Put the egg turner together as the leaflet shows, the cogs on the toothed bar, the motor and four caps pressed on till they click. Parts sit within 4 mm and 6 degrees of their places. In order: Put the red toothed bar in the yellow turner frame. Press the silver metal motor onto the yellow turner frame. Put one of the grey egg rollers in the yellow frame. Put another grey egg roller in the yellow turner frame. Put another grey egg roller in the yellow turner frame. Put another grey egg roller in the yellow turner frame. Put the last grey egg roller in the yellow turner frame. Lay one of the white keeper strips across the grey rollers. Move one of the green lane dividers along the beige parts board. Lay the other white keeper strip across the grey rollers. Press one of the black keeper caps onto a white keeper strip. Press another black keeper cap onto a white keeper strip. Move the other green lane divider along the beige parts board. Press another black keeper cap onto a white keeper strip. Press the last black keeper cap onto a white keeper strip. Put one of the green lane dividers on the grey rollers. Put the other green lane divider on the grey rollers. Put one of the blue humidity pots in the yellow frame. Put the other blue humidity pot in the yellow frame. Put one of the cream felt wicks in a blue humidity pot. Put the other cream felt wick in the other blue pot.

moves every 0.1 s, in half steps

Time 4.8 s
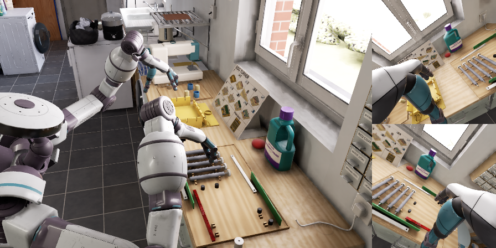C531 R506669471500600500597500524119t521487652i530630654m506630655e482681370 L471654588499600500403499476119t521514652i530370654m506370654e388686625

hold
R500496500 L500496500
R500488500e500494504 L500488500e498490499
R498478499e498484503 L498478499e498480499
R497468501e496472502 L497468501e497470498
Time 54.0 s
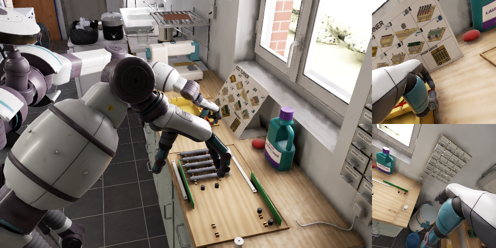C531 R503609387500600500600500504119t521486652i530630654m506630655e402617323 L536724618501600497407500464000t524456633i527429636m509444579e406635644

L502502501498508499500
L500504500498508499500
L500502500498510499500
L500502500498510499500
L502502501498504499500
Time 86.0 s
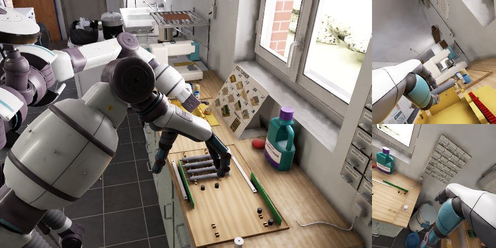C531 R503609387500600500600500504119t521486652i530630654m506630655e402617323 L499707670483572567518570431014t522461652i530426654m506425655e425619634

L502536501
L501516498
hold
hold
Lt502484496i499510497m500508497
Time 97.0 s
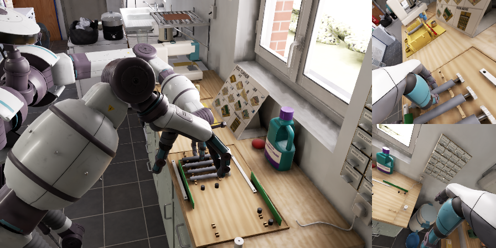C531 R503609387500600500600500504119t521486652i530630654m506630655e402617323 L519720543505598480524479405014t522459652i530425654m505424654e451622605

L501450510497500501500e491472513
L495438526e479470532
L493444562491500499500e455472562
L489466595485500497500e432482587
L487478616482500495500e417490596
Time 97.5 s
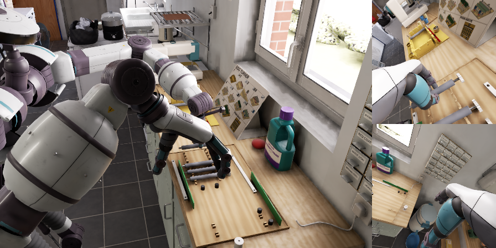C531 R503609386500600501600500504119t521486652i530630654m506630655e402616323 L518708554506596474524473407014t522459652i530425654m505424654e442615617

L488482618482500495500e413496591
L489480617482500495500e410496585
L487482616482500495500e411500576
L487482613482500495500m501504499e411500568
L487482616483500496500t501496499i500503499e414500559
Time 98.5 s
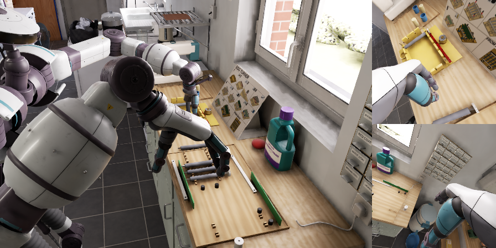C531 R502609387500600500600500504119t521486652i530630654m506630655e402617323 L513700598513586451521450416003t521454654i530429655m506431655e408615645

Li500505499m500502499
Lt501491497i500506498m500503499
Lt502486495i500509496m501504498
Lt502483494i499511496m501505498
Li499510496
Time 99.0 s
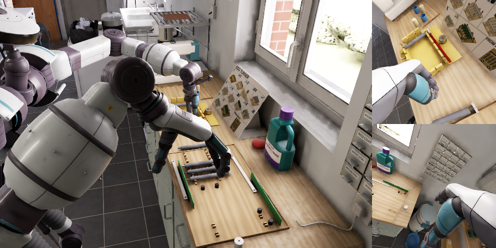C531 R502609387500600500600500504119t521486652i530630654m506630655e402617323 L513700598513586451521450416000t521447652i530434654m506437653e408615645

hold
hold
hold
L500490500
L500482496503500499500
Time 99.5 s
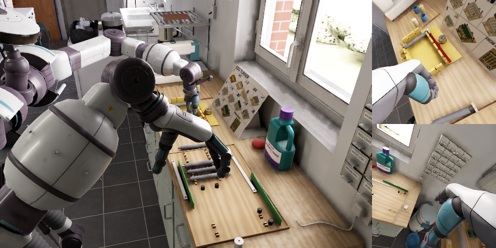C531 R503609387500600500600500504119t521486652i530630654m506630655e402617323 L513700598513587451521450416000t521446652i530434654m506437653e409615644

L502488478511502502500t502492497i500507497m500500499
L507502457520504506500t501501499i500500499m499496500
L511518438529504507500t501508501i500495500m499493501
L514530430533504507500i500495501m500493502e585494443
L512536427535506508500t500506501e591496433
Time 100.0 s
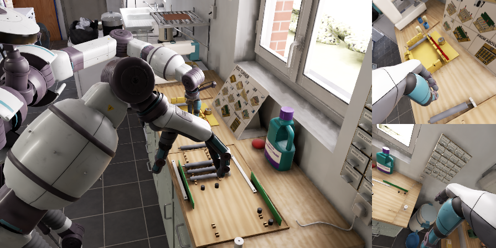C531 R503609387500600500600500504119t521486652i530630654m506630655e402617323 L514702588508594468520467408001t522452652i530430654m506430654e421614637

L512534427536506507500t500503501e592500424
L511534428536504507500e592506417
L509538430535504508500e587510413
L506550447526504507500e567520426
L506554466517502504500
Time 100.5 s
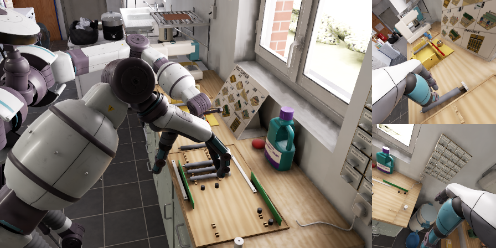C531 R503609387500600500600500504119t521486652i530630654m506630655e402617323 L517712571500600497517497402006t521455653i530429655m506429655e443616617

L502544489
L497534498
L501514503
hold
hold
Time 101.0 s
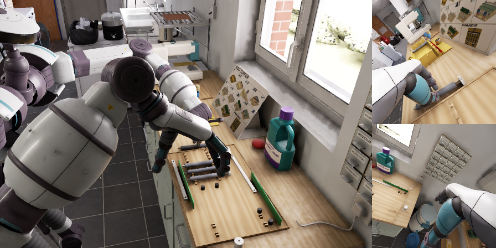C531 R502609387500600500600500504119t521486652i530630654m506630655e402616323 L517719570500600500517500401006t521455653i530429655m506429655e445620613

hold
hold
hold
L500502500
L500504500
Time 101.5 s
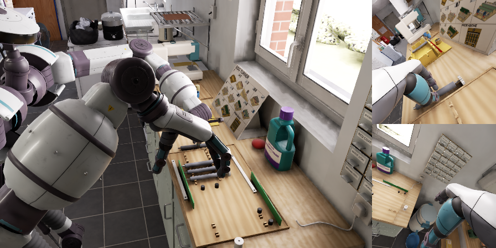C531 R503609387500600500600500504119t521486652i530630654m506630655e402616323 L517719570500600500517500401006t521455653i530429655m506429655e445620613

L498506499
L500506500
L500506500
L500508500
L500510500
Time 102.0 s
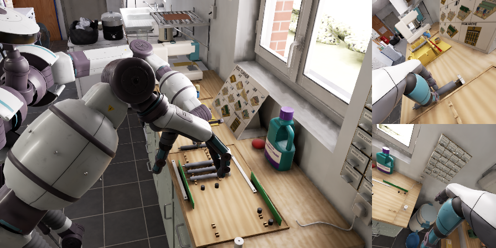C531 R503609387500600500600500504119t521486652i530630654m506630655e402616323 L517721570500600500517500401006t521455653i530429655m506429655e445621613

L500512500
L500500500
hold
Li500501499m499501499
hold
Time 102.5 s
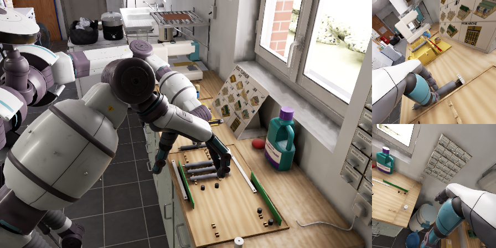C531 R503609387500600500600500504119t521486652i530630654m506630655e402616323 L517721570500600500517500401007t521456654i530428655m506428655e445621613

hold
Lt500499499
hold
L501502503m501500500
L499502509
L498504518t500498499
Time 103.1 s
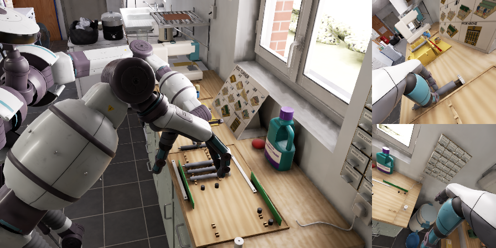C531 R503609387500600500600500504119t521486652i530630654m506630655e402616323 L517721571500600500517500401006t521456653i530429654m506429654e445621613

L496504524t501494499i500502500m500501500
L496504524502500501500
L497502519i500503499
L498504511t500496499m500502499
L500504504
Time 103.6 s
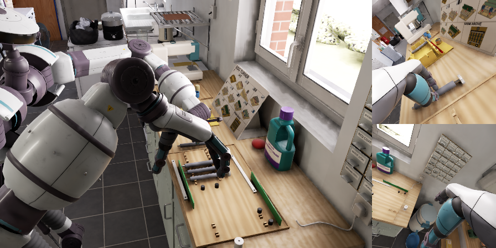C531 R502609387500600500600500504119t521486652i530630654m506630655e402616323 L516721575500600500517500401004t521454653i530430654m506429654e443621616

hold
hold
L500500500t500498500i500501500m500501500
Lt500499500i500501500m500501500
Lt500501500i500499500m500499500
hold
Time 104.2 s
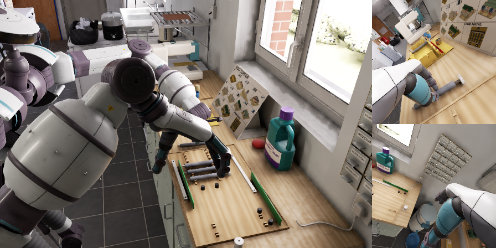C531 R503609387500600500600500504119t521486652i530630654m506630655e402616323 L516721575500600500517500401005t521455653i530430654m506429654e443621616

Lt500501500i500498500m500498500
Lt500502500i500498500m500498500
Lt500503500i500497500m500497500
Lt500503500
Lt500501500i500499500m500499500
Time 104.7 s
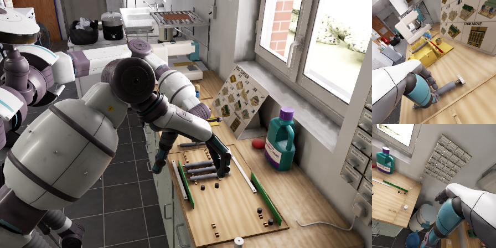C531 R503609387500600500600500504119t521486652i530630654m506630655e402616323 L516721575500600500517500401012t521459653i530426654m506425654e443621616

Lt500504500i500496500m500496500
Lt500507500i500493500m500493500
Lt500508500i500492500m500493500
L499500502
Lm500498500
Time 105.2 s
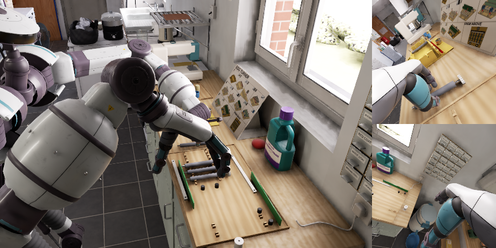C531 R503609387500600500600500504119t521486652i530630654m506630655e402616323 L516721576500600500517500401028t521466653i530418654m506418654e443621616

hold
L501506498
L501512498
L501516498
L500514500498498499500
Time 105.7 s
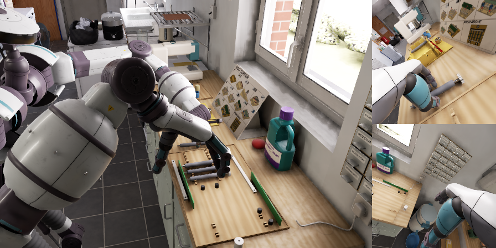C531 R503609387500600500600500504119t521486652i530630654m506630655e402616323 L516723575500600500517500401029t521467653i530418654m506417654e443622615

hold
hold
L500500500
Lt500496500i500501500m500503500
Lt500495500i500503500m500504500
Lt500495500m500504500
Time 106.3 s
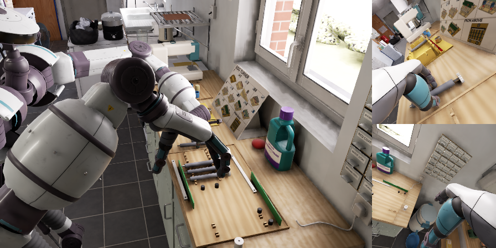C531 R503609387500600500600500504119t521486652i530630654m506630655e402616323 L516724575500600500518500402024t521464653i530419654m506420654e443623616

Lt500496500i500503500m500504500
Lt500496500i500503500m500504500
Lt500496500m500505500
Lt500501500i500503501m500499500
Li500503501
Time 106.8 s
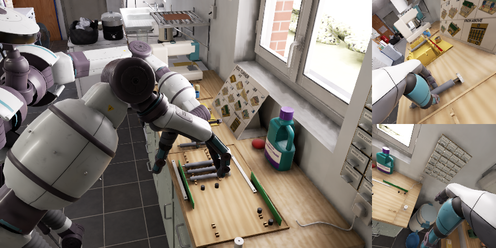C531 R503609387500600500600500504119t521486652i530630654m506630655e402616323 L516724575500600500518500402018t521461654i530423654m506423655e443623616

Li500504500
Lt500498500i500502500m500501500
Lt501490498i500504498m500503499
Lt502484496i500508497m500505498
Lt502481494i499511496m500506498
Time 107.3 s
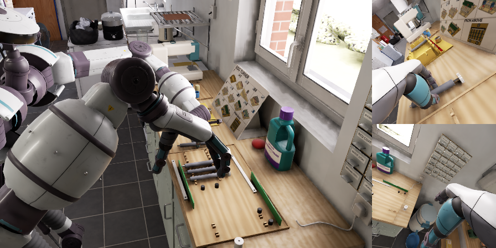C531 R503609387500600500600500504119t521486652i530630654m506630655e402616323 L516724575500600500518500402015t521460653i530425655m506423654e443623616

hold
Li499512496
Lt502484495
hold
hold
L500490500
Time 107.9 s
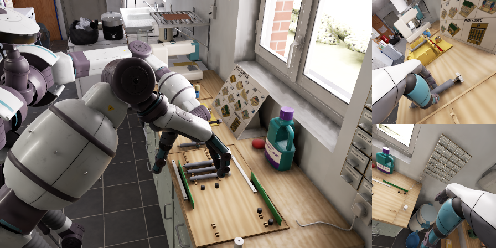C531 R503609387500600500600500504119t521486652i530630654m506630655e402616323 L516724575500600500518500402014t521459653i529425655m505424654e443623616

L500476500
L498454506498500499500
L496438517494500498500e477466528
L494438551483498496500e449464557
L490450582473498494500e418474583
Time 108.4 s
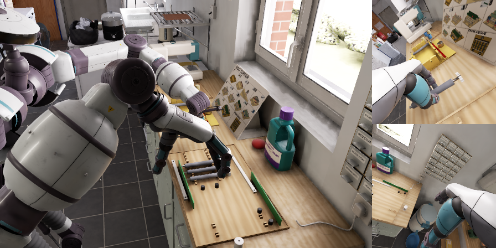C531 R503609386500600501600500504119t521486652i530630654m506630655e402616323 L516711581502600492518492402014t521459653i529425655m505424654e438617622

L485464605466498494500e397488593
L484466609462498492500e390492589
L487468608462496492500e392496578
L487472606462496492500e397502567
L488468604465496492500e402502556
